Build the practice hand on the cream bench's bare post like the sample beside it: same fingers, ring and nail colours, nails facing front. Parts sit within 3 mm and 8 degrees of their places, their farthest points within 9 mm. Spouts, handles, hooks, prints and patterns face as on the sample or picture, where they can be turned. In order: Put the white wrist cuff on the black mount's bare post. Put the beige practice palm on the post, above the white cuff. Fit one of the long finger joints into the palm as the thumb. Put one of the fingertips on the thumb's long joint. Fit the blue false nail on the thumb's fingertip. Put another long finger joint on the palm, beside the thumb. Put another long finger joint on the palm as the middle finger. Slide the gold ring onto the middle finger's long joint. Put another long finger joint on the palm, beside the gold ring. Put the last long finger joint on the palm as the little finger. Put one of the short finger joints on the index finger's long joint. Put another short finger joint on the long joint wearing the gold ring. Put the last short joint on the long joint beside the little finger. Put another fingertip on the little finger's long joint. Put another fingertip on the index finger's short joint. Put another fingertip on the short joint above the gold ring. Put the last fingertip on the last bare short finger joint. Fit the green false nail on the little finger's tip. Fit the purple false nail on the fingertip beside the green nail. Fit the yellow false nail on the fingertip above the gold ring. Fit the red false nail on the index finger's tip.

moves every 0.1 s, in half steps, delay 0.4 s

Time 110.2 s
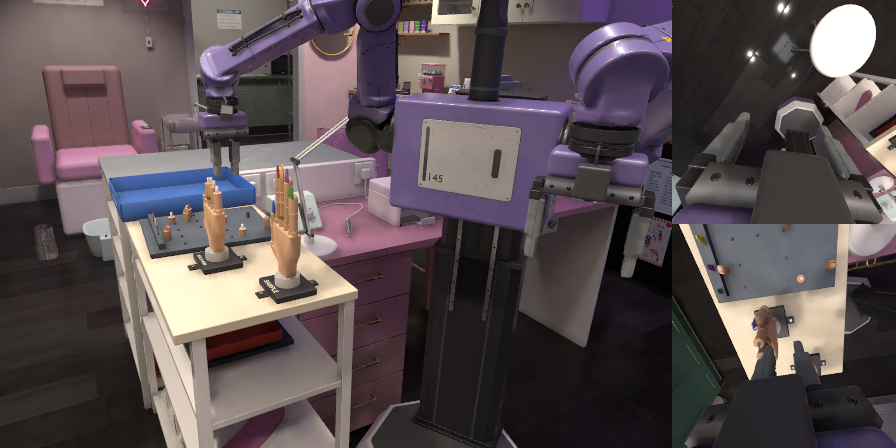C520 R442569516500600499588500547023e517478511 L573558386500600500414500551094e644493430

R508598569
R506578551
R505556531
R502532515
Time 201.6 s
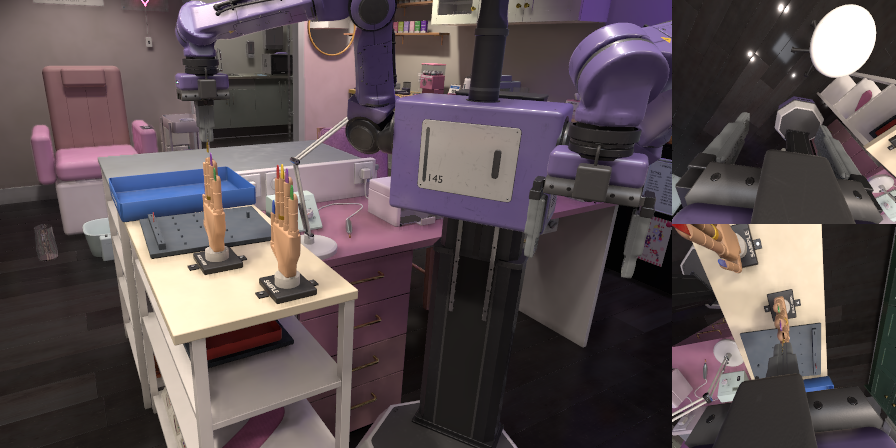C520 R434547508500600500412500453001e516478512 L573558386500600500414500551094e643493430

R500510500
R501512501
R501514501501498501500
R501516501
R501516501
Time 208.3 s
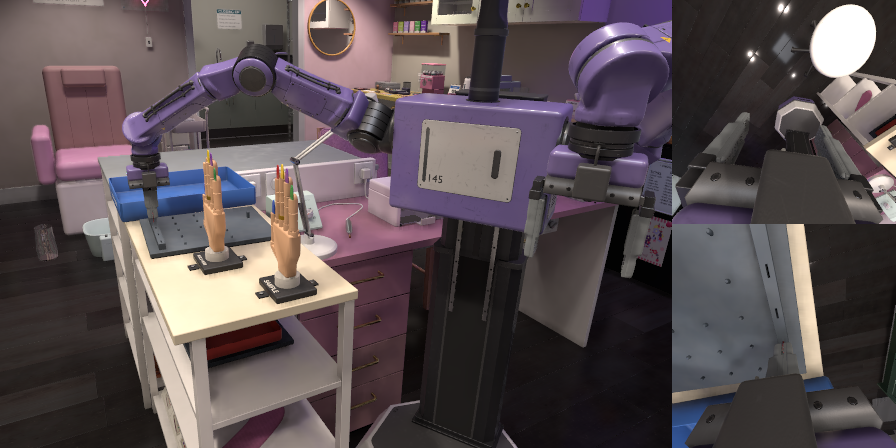C520 R384606553500600500409501458001e457513534 L573558386500600500414500551094e644493430

R509422492e523458489
R520404483e536442484
R539396468e552428474
R559398451500498500500e567418461
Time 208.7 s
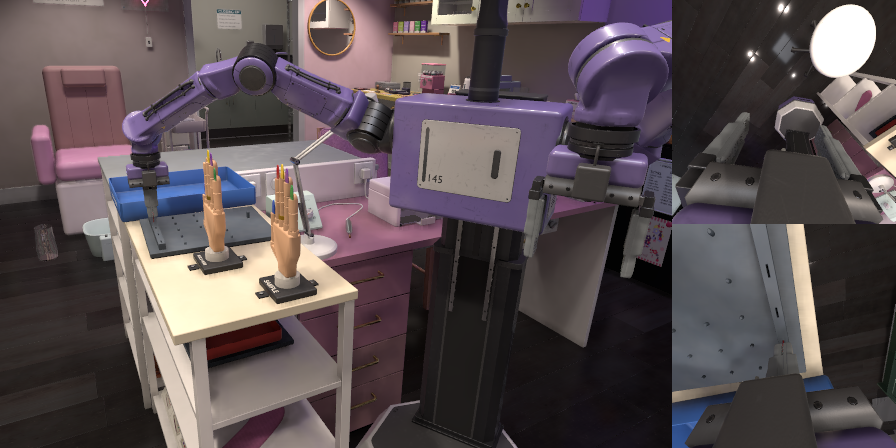C520 R384604553500600500409501458001e457512534 L572558386500600500414500551094e644493430

R574404438e581416454
R585408428500496500500e591420449
R589412424e596426452
R590412422500496497500e601434456
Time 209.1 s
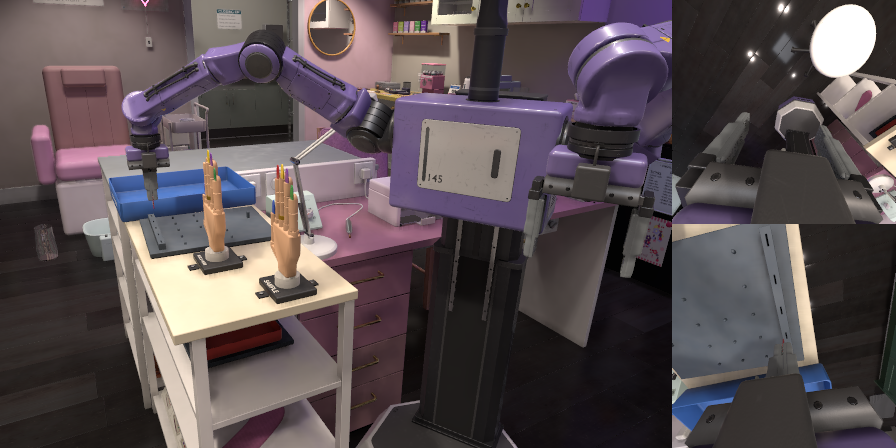C520 R387591551500600500409500458001e462504532 L572558386500600500414500551094e643493430

R592414424e602442460
R592414424500496497500e606450465
R592414424e609456468
R590412422e609464474
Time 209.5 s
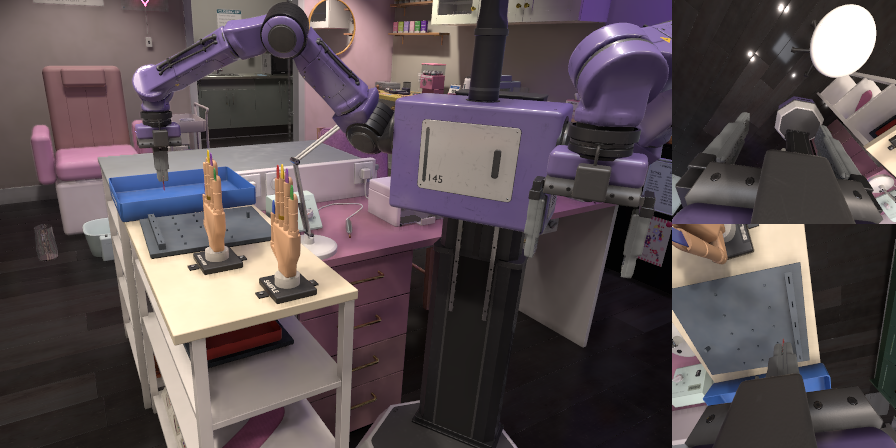C520 R399576540499600500410500456001e476491524 L573558386500600500414500551094e643493430

R589416424499496499500e605470478
R586420427e599478481
R576438436e584486487
R557462451
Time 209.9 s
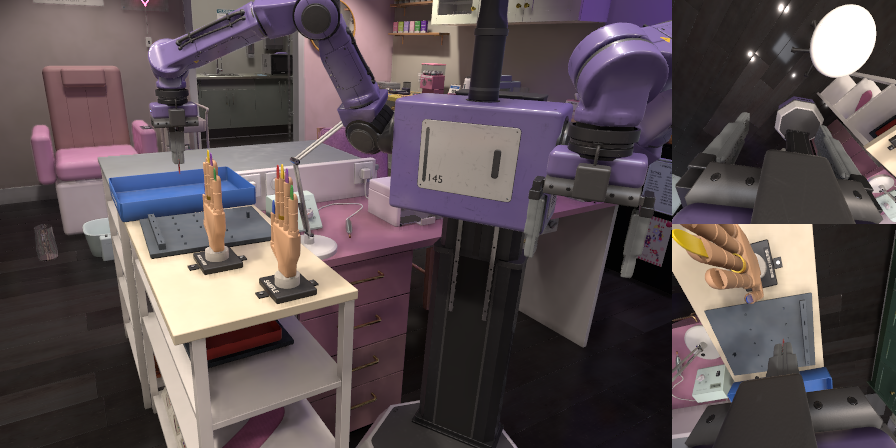C520 R413563528500600500411500455001e493482518 L573558386500600500414500551094e643493430

R538486467
R519504482
R508510491
hold
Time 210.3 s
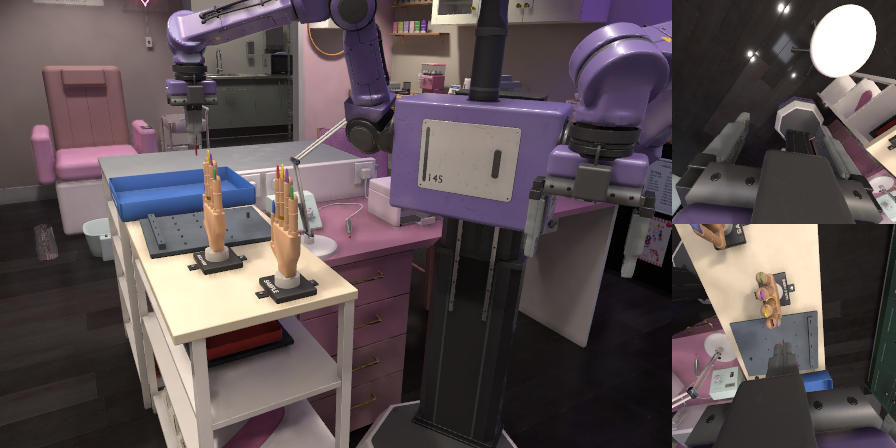C520 R426550517499600500412499453001e509478515 L573558386500600500414500551094e643493430

hold
hold
hold
R499502501
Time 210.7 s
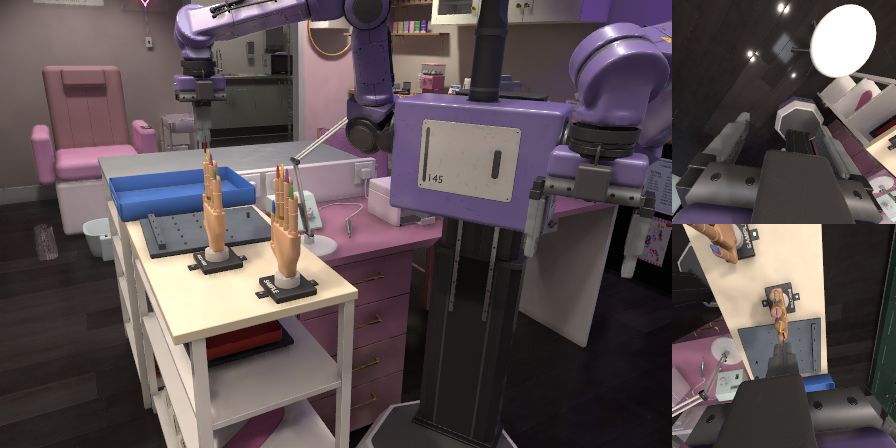C520 R431549513500600500412500453001e514478514 L573558386500600500414500551094e644493430

R499508501500498500500
R499512501
R501514501
R501516501501498501500
R501516501
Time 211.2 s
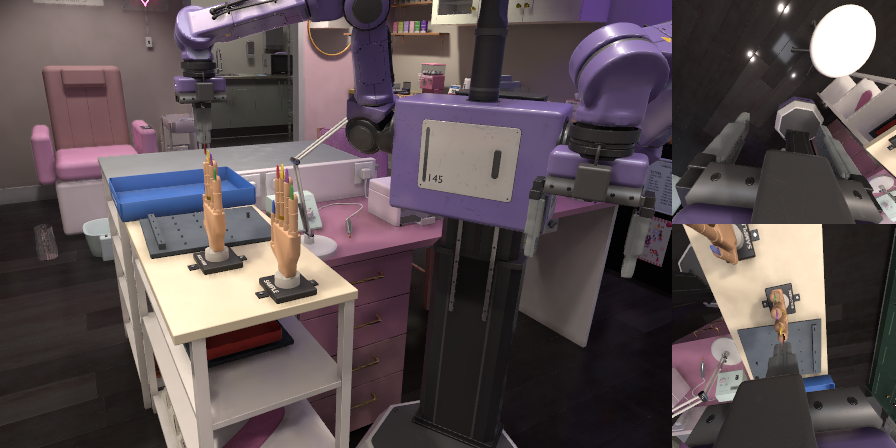C520 R431549513500600500412500453001e513478514 L573558386500600500414500551094e644493430

R500516500
R500516500
R500516500
R500516500
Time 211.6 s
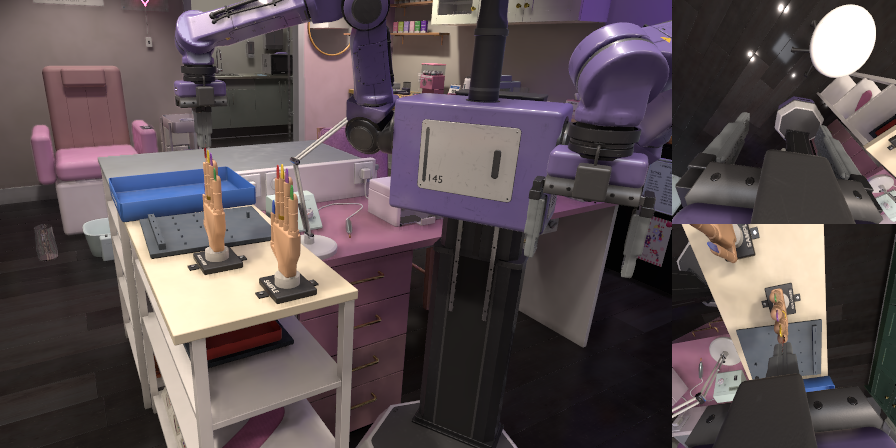C520 R431551513500600500412500452001e513478513 L573558386500600500414500551094e644493430

R500516500
R500514500
R500514500
R499512501
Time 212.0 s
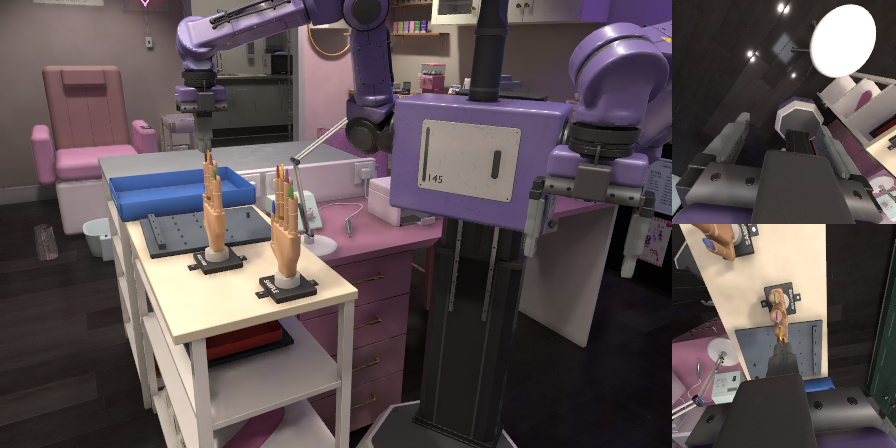C520 R431554513500600500412500452001e513478513 L573558386500600500414500551094e644493430

hold
hold
hold
hold
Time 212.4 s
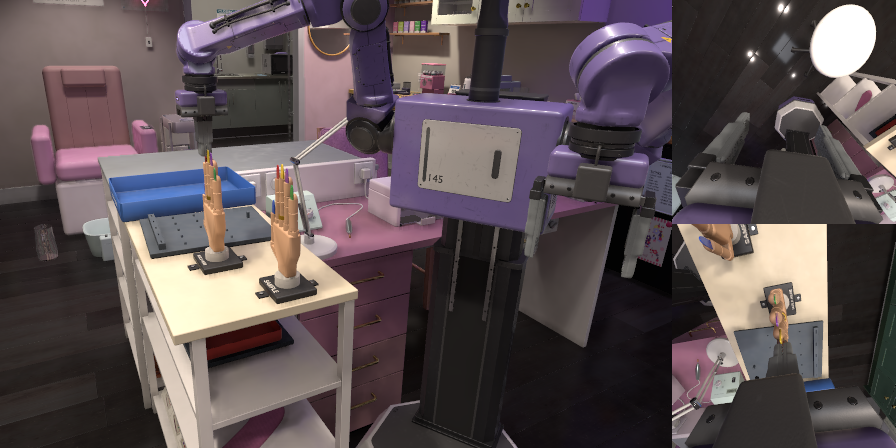C520 R431556513500600500412500452001e512479513 L573558386500600500414500551094e644493430

R499504501
R500502500
R500502500501500499519
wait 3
R500496500
R500486500
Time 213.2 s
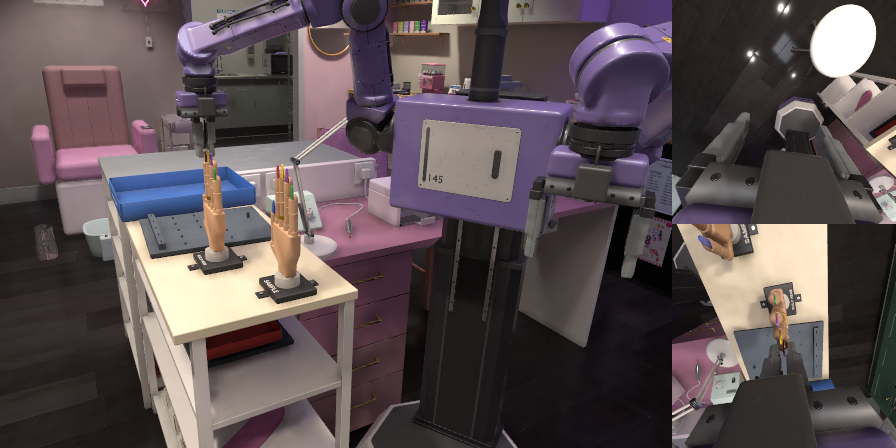C520 R431556513500600500412500452019e512479513 L573558386500600500414500551094e644493430

R499472501e506498502
R499448504e510494506
R498430511500500500540e511492515
R492424530e504488525
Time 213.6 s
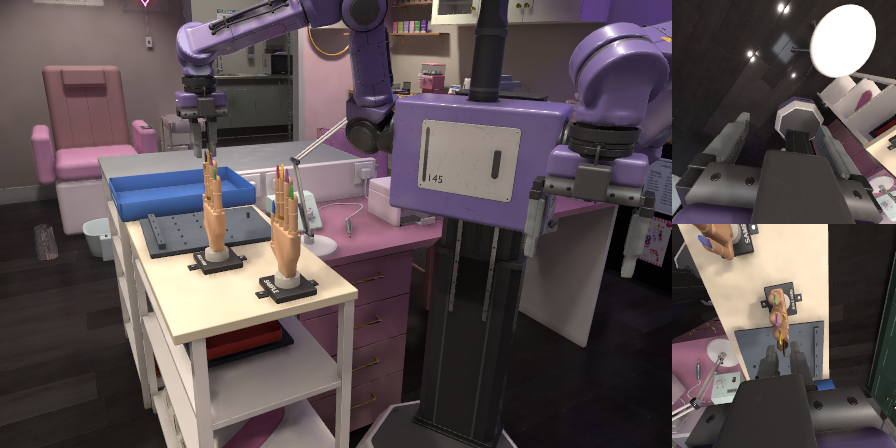C520 R431556513500600501412501452019e512479512 L573558386500600500414500551094e644493430

R486432555e493492520
R475450582e478498513
R468466602e465506501
R465476611e454512494
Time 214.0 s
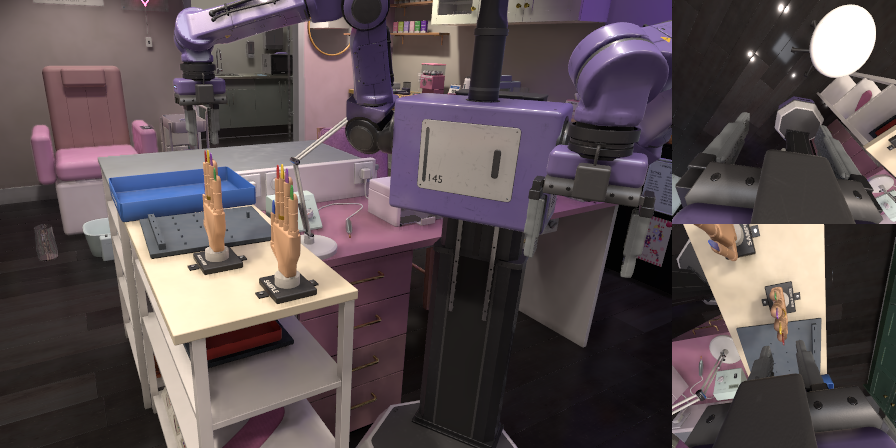C520 R431548514500600501412501452049e513478513 L573558386500600500414500551094e644493430

R470478609e453510501
R476482591e459506509
R481488569e470500516
R490492542e481500512
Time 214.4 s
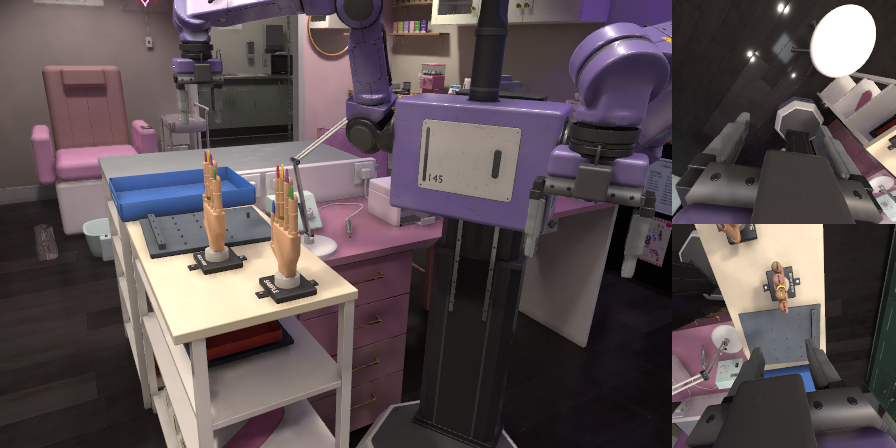C520 R427540526500600500412500452059e511477516 L573558386500600500414500551094e644493430

hold
hold
hold
R500500500
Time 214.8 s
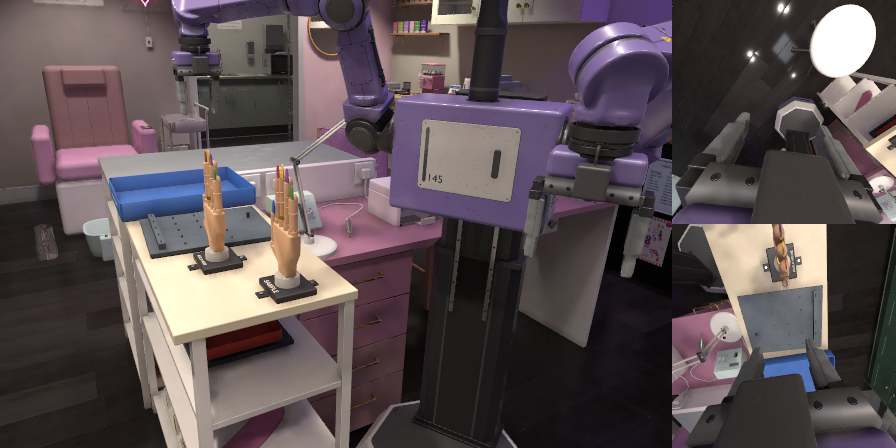C520 R423538540501600500412501452059e504478517 L573558386500600500414500551094e644493430

hold
hold
hold
hold
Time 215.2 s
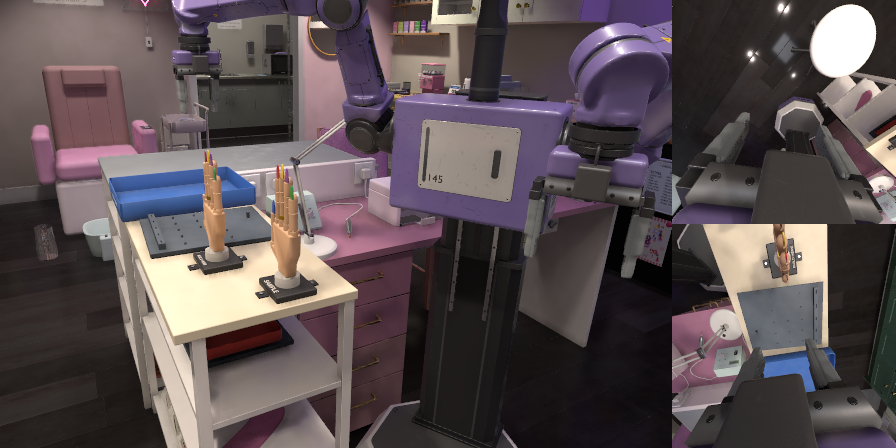C520 R423537542500600501412501452059e503478518 L573558386500600500414500551094e644493430

hold
hold
hold
hold
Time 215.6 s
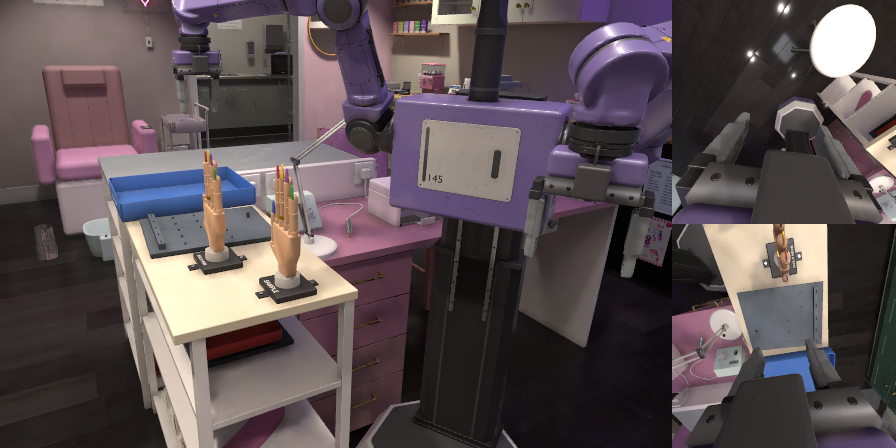C520 R423537542500600501412501452059e503478518 L573558386500600500414500551094e644493430

hold
hold
hold
hold
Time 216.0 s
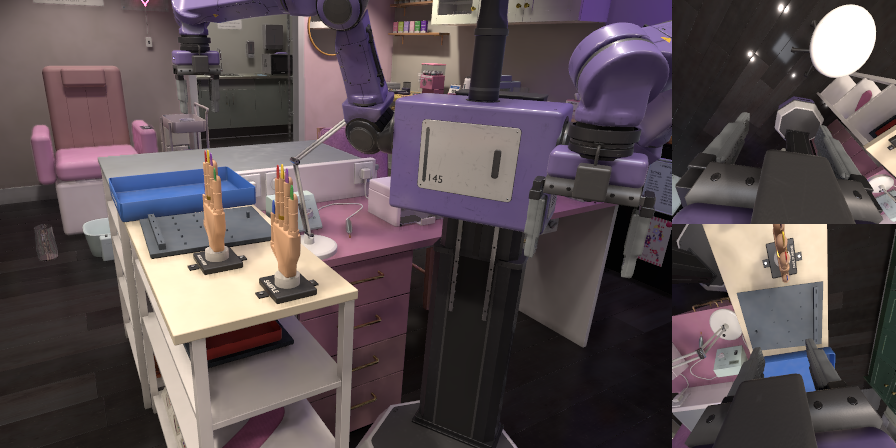C520 R423537542500600501412501452059e503478518 L573558386500600500414500551094e644493430

done
